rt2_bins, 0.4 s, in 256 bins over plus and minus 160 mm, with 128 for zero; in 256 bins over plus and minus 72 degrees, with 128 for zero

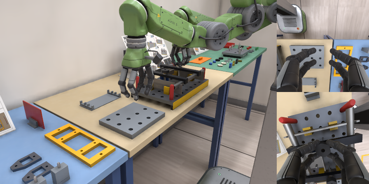R 404 31 1002, 0 0 -100, -98 19 0, 15, tips 20 -15 146, 18 16 145, -18 16 145, -18 -14 145. L 254 587 1047, 0 0 -100, 1 100 0, 36, tips 18 26 146, 18 -26 146, -18 -26 146, -18 26 146. Base. Camera -172 1105 1322, 58 -72 -38, -78 -63 -1

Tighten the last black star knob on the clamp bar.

0 128 129 128 128 128 50 255 128 128 128 128 128 128 128 128 128 128 128 128 128 128 128 128 128 128 182 128 128 128 128 128 128 128 128 128 128 128 128 128 128 128
